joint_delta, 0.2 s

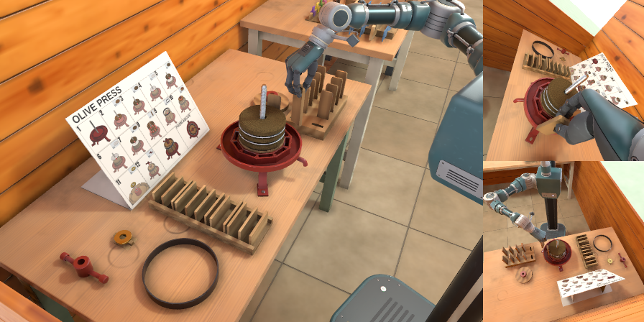R joints 93 38 -88 96 106 -59 -21, 534 6 226, -1 0 -100, 23 97 0, 6, tips 15 35 124, 24 56 126, 6 57 125, -10 42 56, -22 42 51. Torso joints 624. Base. Camera -67 821 838, 54 -52 -67, -69 -73 1

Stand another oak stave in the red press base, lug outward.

R511484490512463522580494t503514495i498491496m500495498r500500500l500500500 B500500500
